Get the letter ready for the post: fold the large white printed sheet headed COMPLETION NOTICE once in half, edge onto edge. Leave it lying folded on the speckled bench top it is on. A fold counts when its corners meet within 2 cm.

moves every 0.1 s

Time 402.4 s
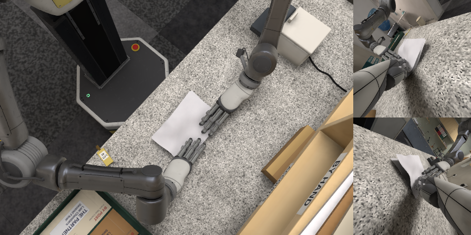C577 R498736263525596493540496591040t530604602i529655605m505666610r481656605e396677267 L536736315513597477579504561040t530396602i529345605m505334610r481344605e560635407

Ri500501498 Lt500499499
Ri500500499
R500498501i500500501 L499498501
R500496501 L499496501
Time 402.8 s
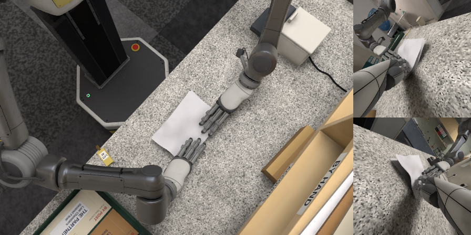C577 R498736263525596493540496591040t530604601i529656604m505666610r481656605e396677267 L536736315513597477579504561040t530396602i529345605m505334610r481344605e560635406

R499495501 L500496501
R499496501i500501499 L500496501
R499496501 L500496501
R500496501i500501498 L500496501
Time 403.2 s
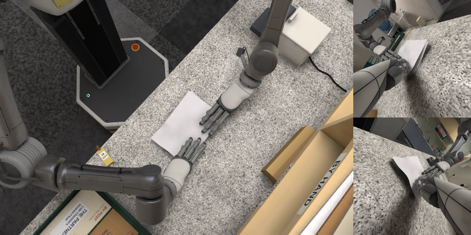C577 R498734263525596493540496591040t530604601i529656603m505666610r481656605e395676267 L536734315513597477579504561040t530396602i529345605m505334610r481344605e560634407

L499497501
hold
R499499501i500501498
Ri500501498
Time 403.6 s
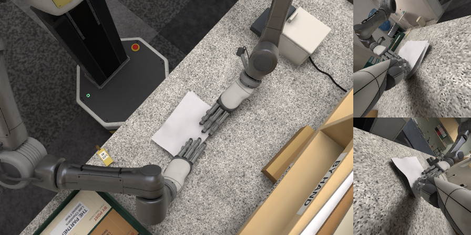C577 R498734263525596493540496591039t530604601i529653607m505666610r481656605e395676267 L536734315513597478579504561040t530396602i529345605m505334610r481344605e561633407

Ri500502497
R499498501 L500498501
R500497501i500503497 L500497501
R500496501 L499496501
R500495501i500503496 L499496501
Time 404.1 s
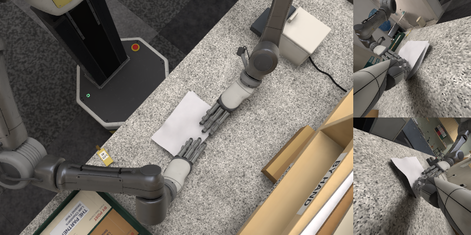C577 R498733263525596493540496591040t530604601i529655606m505666610r481656605e395676266 L536733315513597477579504561040t530396602i529345605m505334610r481344605e561632407

R499495501 L499495501
R499496501i500500499 L499496501
R499497501i500499501 L500496501
hold
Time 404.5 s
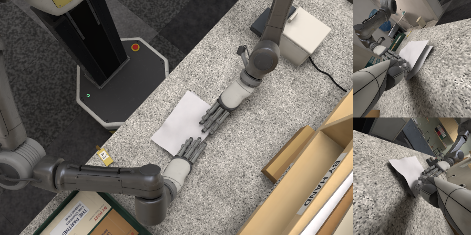C577 R498732263525596493540496591040t530604601i529655604m505666610r481656605e395675266 L536732315513597477579504561040t530396602i529345605m505334610r481344605e561631407

hold
hold
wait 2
R499497501 L499498500
R499495501 L499496500
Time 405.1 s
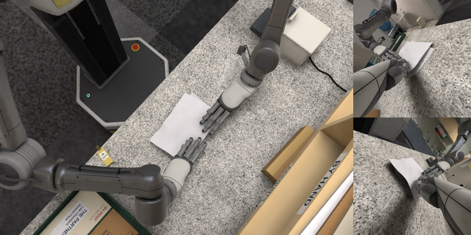C577 R498732263525596493540496591040t530604601i528655605m505666610r481656605e395675266 L536731315513597478579504561040t530396602i529345605m505334610r481344605e561631407

R500495501 L499495501
R500496501 L499496501
R499496501 L499496501
R499496500 L500496501
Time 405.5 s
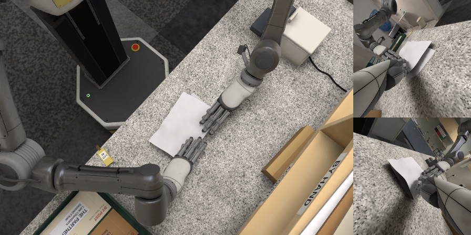C577 R498730263525596493540496591040t530604601i528655605m505666610r481656605e395675265 L536730314513597477579504561040t530396602i529345605m505334610r481344605e561629407

L500497501
R500498501
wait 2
R499499501
hold
R497500498 L500500499500502500500
